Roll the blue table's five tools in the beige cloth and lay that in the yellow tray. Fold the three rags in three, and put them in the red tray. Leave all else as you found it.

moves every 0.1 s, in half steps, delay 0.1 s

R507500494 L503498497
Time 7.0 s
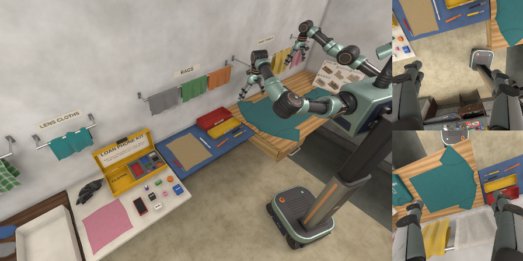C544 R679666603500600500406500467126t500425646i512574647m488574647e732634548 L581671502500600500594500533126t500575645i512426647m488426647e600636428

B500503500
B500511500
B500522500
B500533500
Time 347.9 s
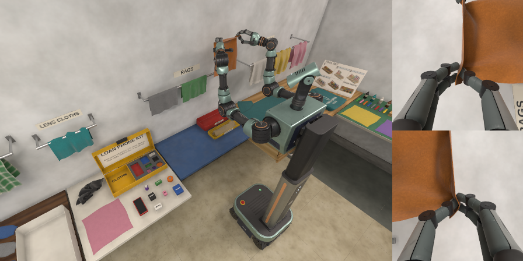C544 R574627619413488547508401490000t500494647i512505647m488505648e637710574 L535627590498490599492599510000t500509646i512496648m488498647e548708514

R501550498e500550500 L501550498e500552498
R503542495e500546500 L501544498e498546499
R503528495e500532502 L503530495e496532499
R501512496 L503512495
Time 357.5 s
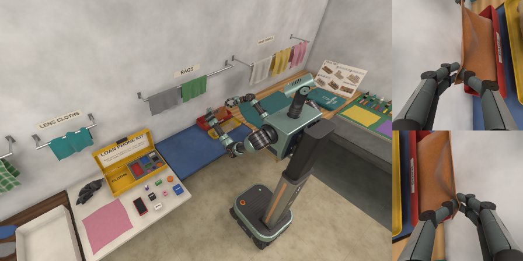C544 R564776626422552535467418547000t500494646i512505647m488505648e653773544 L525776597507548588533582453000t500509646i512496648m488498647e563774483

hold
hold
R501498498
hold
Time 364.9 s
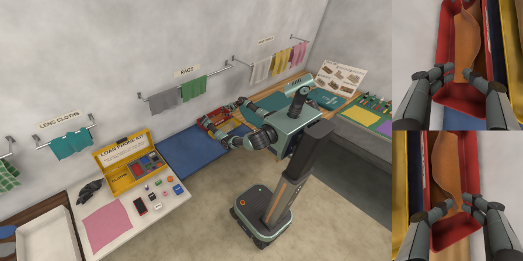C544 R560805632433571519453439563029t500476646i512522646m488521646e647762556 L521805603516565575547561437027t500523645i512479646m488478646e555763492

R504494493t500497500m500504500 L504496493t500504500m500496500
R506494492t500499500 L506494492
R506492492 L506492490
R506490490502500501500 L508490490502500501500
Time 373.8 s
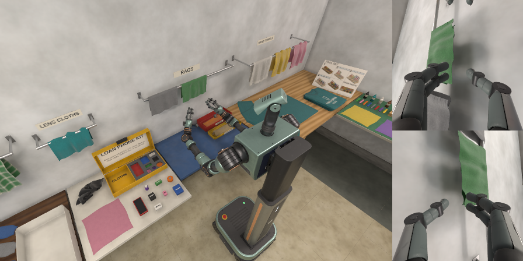C544 R518742595424444532537421451032t500475646i512524646m488524647e610775510 L479743566508450586464579549032t500525645i512476646m488476646e518775448

R477464524 L477468524505500503500
R482462521502500501500 L482466521
R487460515502500501500 L487464515502498501500
R492458510 L492458510
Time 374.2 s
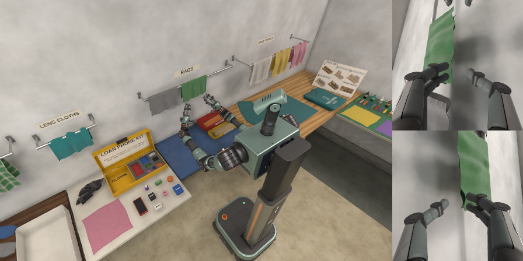C544 R514734599424442531538423449032t500475646i512524646m488524647e605769516 L475736571509448585462577551032t500525645i512476646m488476646e514770453

R494456508 L494456508
R494454508502500501500 L494454508502500501500
R495460505 L495462505
R499474502 L499472502
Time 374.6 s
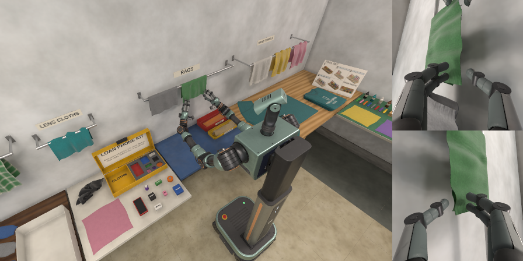C544 R513727601425441530539424448032t500475646i512524646m488524647e603766518 L474728573509447584462576552032t500525645i512476646m488476646e512767456

L500486500
R501492498
hold
R501498498
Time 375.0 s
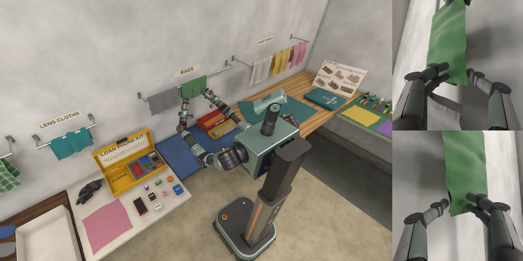C544 R512725601425442530538424448032t500475646i512524646m488524647e603766519 L474727573509447585462577552032t500525645i512476646m488476646e511767457

hold
hold
R503498497
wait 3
Rt500501500i500499500m500499500 L501496498i500501500
R502494500t500505500i500495500m500495500 Lt500495500i500505500m500505500
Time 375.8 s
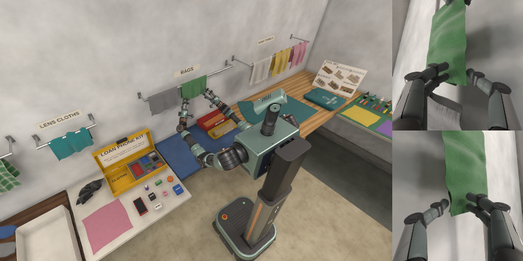C544 R513725601425442530538424448032t500475646i512524646m488524647e603766519 L474727573509447585462577552032t500525645i512476646m488476646e511767457

R502492500 L502496500
Rt500505500i500495500m500495500 Lt500495500i500505500
Rt500505500i500495500m500495500 L501496498t500495500i500505500m500505500
Rt500505500i500495500m500495500 Lt500496500i500505500
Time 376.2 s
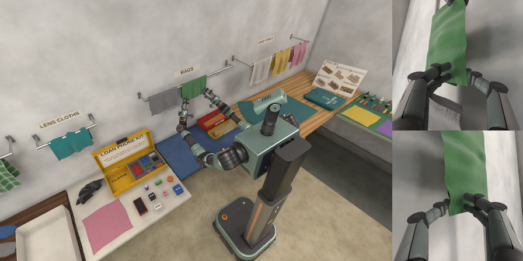C544 R513725602425442530538424448018t500482646i512517647m488517647e603766519 L474727573509447585462577552019t500518645i512482647m488482646e511766457

Rt500505500i500495500m500495500 Lt500495500i500505500m500505500
Rt500505500i500495500m500495500 L501498498t500495500i500505500m500505500
Rt500505500i500495500m500495500 Li500505500m500505500
Rt500505500i500495500m500495500 Lt500495500i500505500m500505500
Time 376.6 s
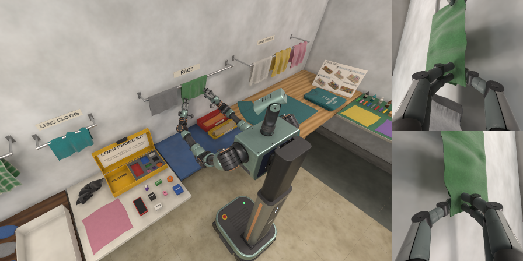C544 R513725601425442530538424448008t500487646i512512647m488512647e603766519 L474727573509447585462577552009t500513645i512487647m488487647e511766457

Rt500505500i500495500m500495500 Lt500496500i500505500m500505500
Rt500505500i500495500m500495500 Lt500495500i500505500m500505500
Rt500505500i500495500m500495500 Lt500495500i500505500m500505500
Rt500505500i500495500m500494500 Lt500495500i500505500m500505500
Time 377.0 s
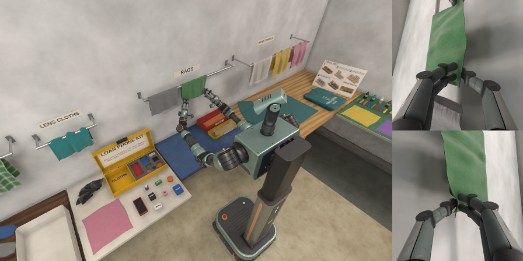C544 R513725601425442530538424448000t500492646i512508647m488508647e603766519 L474727573509447585462577552000t500508645i512493647m488492647e511766457

Rt500506499i500493499m500493499 Lt500495500i500505500m500505500
Rt500503499i500495499m500495499 Lt500494500i500507500m500506500
Rt500508497i500494497m500493497 Lt500497499i500504499m500503499
Rt500512494i500491495m500490495 Lt500491496i500508496m500507497
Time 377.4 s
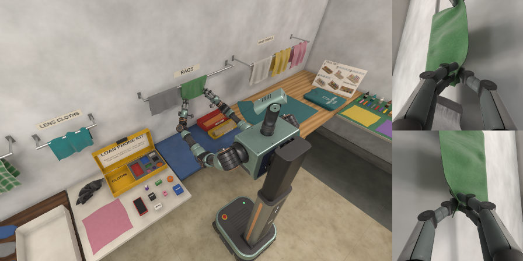C544 R513725601425442530538424448000t500492647i512506648m488506648e603766519 L474727573509447585462577552000t500508647i512494649m488494648e511766457

Rt500515493i500489495m500488494 Lt500486493i500512494m500511495
Lt500484493i500514494m500512495
hold
hold
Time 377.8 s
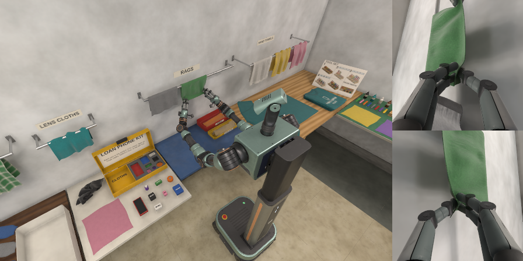C544 R513725601425442530538424448000t500493646i512505647m488505648e603766519 L474727573509447585462577552000t500507647i512493648m488496648e511766457

hold
hold
hold
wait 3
R506492490497502497500 L508490492498502499500
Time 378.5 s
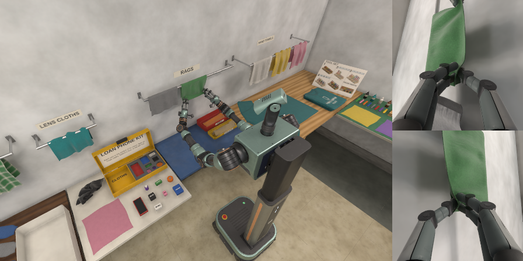C544 R513725601425442530538424448000t500493646i512505647m488505648e603766519 L474727573509447585462577552000t500507647i512493649m488496648e511766457

R510484483493502496500 L513480485493502496500
R518472473488500493500 L520466472487500491500
R523462466485500489500 L525456467485500487500
R525456467485500487500 L525450467485500487500
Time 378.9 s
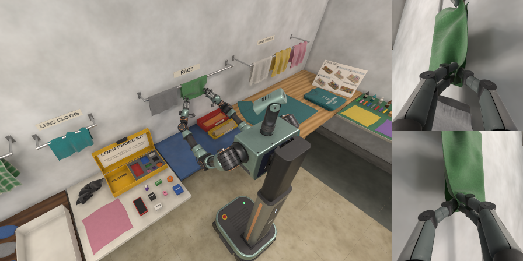C544 R515720597422449535533418454000t500493646i512505647m488505648e606771513 L477721569507454588467583546000t500507647i512493649m488496648e515771453

R522456472485500487500 L522450472485500489500
R517452477485500489500 L517446477485500489500
R514448482483500490500 L514444482485500487500
R513436485483500488500 L513434485483500488500
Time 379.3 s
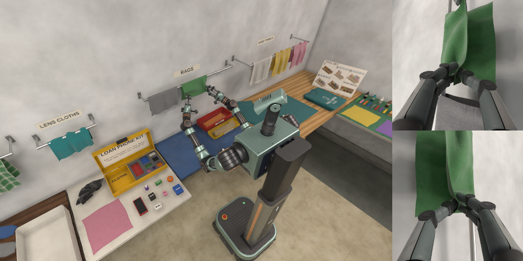C544 R519711592418459540526411464000t500493646i512505647m488505648e606773511 L481710564503464593474590536000t500507647i512493648m488496648e517772453

R513430487483500488500 L513432485483500488500
R512426489483500490500 L511426487485500487500
R512424489485500489500 L509426487487500489500
R510424491487500491500 L508424490489500490500
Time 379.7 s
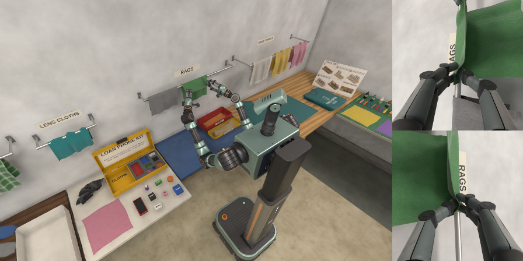C544 R521694590415472545518405475000t500494646i512505647m488505648e602768515 L483694562501475597482595525000t500507647i512493648m488496648e515767458

R510426491490500494500 L508426490490500492500
R508424492493500496500 L508424492492500494500
R508422490495500495500 L508422492495500495500
R508416490495500495500 L508416492495500497500
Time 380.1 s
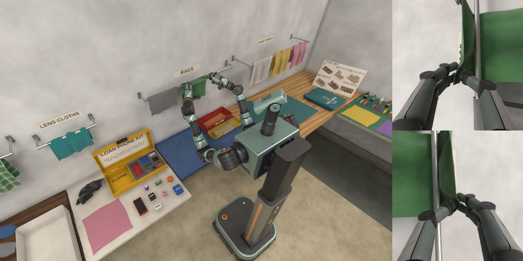C544 R523679589414478546514403480000t500494646i512505647m488505648e597758523 L484679560499480598486597519000t500507647i512493648m488496648e511757466

R508414492495500495500 L508414492493500498500
R506410492495500495500 L508410492495500497500
R506406492495500497500 L508408492495500495500
R508410492495500497500 L506410492495500495500
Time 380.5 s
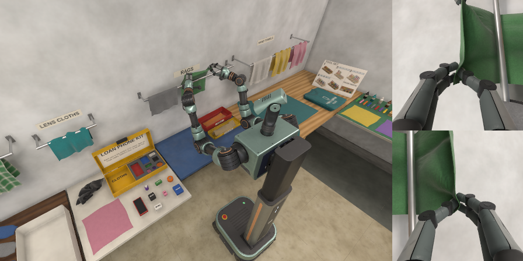C544 R524660588413483547511402484000t500494646i512505647m488505648e593744531 L485660559499485599489598515000t500507647i512493648m488496648e506743473

R508410492495500497500 L506408490495500497500
R506412492495500497500 L506412492
R506412492 L506414492497500497500
R506416492498500499500 L506418492497500497500
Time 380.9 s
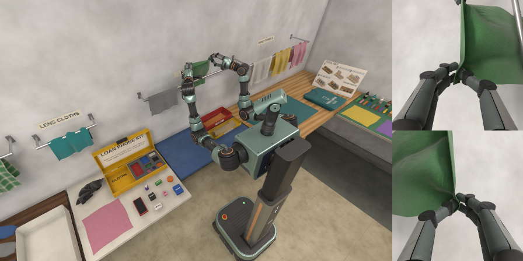C544 R525642587413486547509401487000t500494646i512505647m488505648e590728537 L486642558499488599491599512000t500507647i512493648m488496648e502727478

R506424492498500499500 L506424492498500499500
R506432492498500499500 L505432495498500499500
R505438495498500499500 L505436495
R505446495 L503446495498500499500
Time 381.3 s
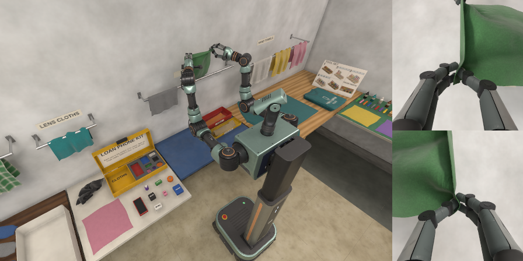C544 R526629586413488548508401489000t500494646i512505647m488505648e589713540 L487629558499489599492599511000t500507647i512494648m488496648e500712480

R503456495500500498500 L503456495
R503468495 L503468495
R503478497 L503478495
L501490498
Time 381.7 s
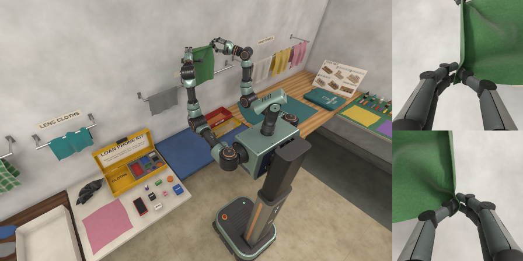C544 R526623586413489548507401489000t500494646i512505647m488505648e590706540 L487623557499490599493599510000t500507647i512494648m488496648e499705480

R501496498
L501498498
hold
hold
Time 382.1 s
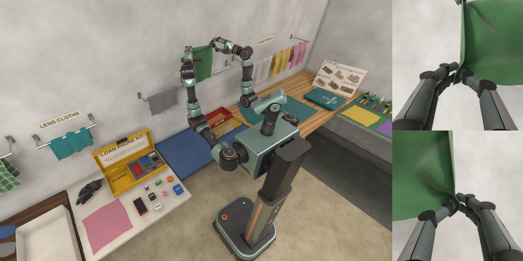C544 R526623586413489548507401489000t500494646i512505647m488505648e590706540 L487623558499490599493599510000t500507647i512494648m488496648e499705480

R503496497498500500500
hold
R501498498 L503498495
hold
